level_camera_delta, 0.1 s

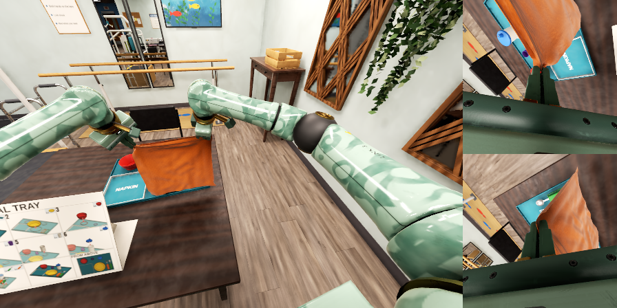R -94 331 503, -9 89 45, -9 44 -89, 2. L -360 328 445, -10 88 46, -51 35 -78, 2. Base. Head -18 40. Camera 677, 0 64 77, 100 0 0

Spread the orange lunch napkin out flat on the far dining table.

R501501500500501500498 L499501499500500501503 B500500500
